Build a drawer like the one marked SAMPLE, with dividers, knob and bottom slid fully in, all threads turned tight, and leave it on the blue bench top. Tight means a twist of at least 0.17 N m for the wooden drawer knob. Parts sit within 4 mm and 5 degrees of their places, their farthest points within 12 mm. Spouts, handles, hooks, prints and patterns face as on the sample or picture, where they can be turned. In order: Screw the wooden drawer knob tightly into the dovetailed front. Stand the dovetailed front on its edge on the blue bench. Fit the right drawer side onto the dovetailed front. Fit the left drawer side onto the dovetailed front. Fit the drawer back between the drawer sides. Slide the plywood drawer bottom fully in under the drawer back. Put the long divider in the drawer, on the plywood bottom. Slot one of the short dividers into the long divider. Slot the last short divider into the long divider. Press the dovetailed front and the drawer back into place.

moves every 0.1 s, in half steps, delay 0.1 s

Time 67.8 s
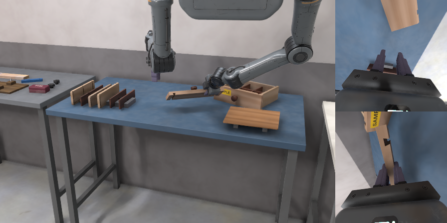C522 R550643667485564575513577437018e629571584 L482628672501600500462500407033e494581584

R508506493469514495500 L441508504501536502500
R506506494470516497500 L438508503500536500500
R506506492468518500500 L438508503500536500500
R508506491468518500500 L441508504500536500500
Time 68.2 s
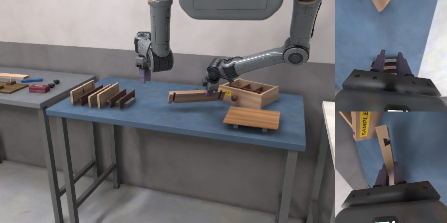C522 R552644665495581558507558419018e624573582 L468630673500600500438500422033e491580587

R508506493470518499500 L441508504500536500500
R506504494471518501500 L441508504500536500500
R506502492471520501500 L440508503500536500500
R505504490472520503500 L440508503501536502500
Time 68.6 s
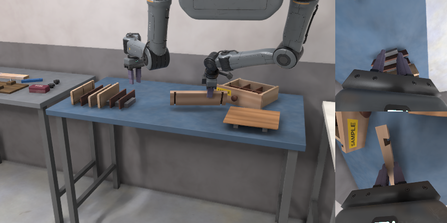C522 R554646663502593537495537407018e614575580 L455632674500600500418500442033e486578592

R504504492472520505500 L441510504501536502500
R506502492472522505500 L441510504500536500500
R504500492474522504500 L441508504500536500500e455484525
R500502494480516504500 L442508504500536500500e452482522
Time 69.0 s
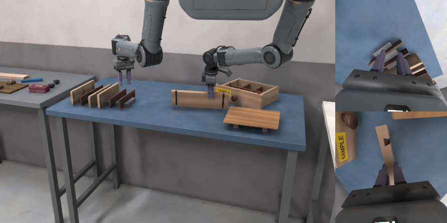C522 R555647661503599515478515404018e603574581 L442634675500600500405500468033e477576597

Re493494511 L463506502500522500500e470488512
Re510494511 L489502499e490496503
R504498501501500502500e513494513
Re511494513 L500500500500500500500
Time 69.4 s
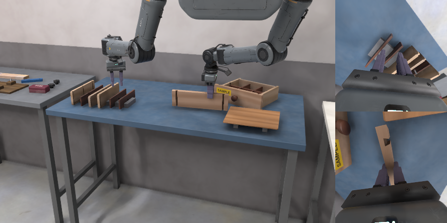C522 R555647660503600509473509404018e603572583 L435635675500600500402500481033e473574598

R500504500496504501500 L482502502500510500500
R502510499492508502500 L459506503500526500500
R497512499490508503500e490492514 L442508504500534500500
R497514499 L438510503500536500500
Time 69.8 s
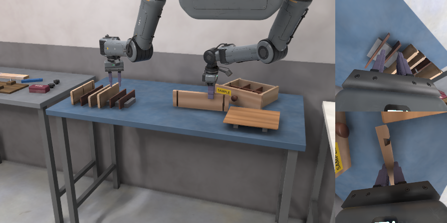C522 R555649660502600504469505405018e602571586 L429636675500600500400500494033e466571600

R501512502 L441512504502536499500
R500510500501500502500 L444514503502536499500
L454516502500532500500
L465518501500526500500
